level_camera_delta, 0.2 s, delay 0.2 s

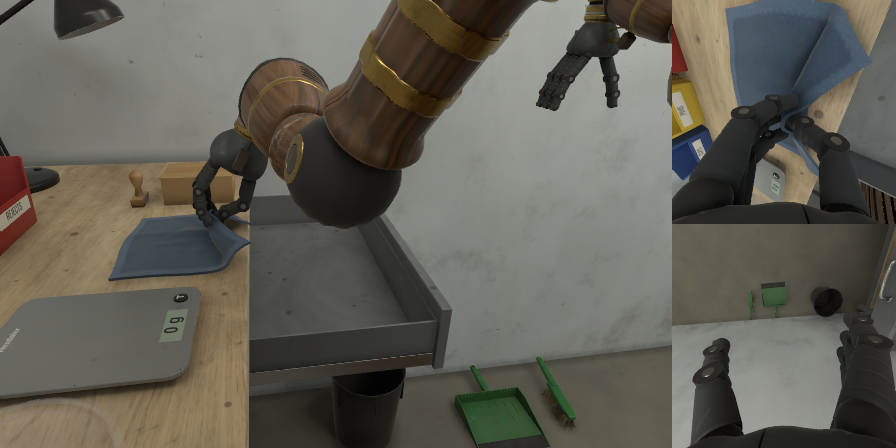R 506 131 915, 0 100 0, -98 0 -18, 126, tips 0 -75 145, 23 74 147, 0 74 147, -23 74 147. L -203 288 663, -49 87 -9, 85 50 16, 1, tips 0 10 145, 23 6 144, 0 -8 148, -23 1 145. Camera 585, 1 42 91, 100 -2 0

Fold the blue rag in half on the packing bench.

R500500500 L456504490506500467499t500488495i500500500m500511496r500500500
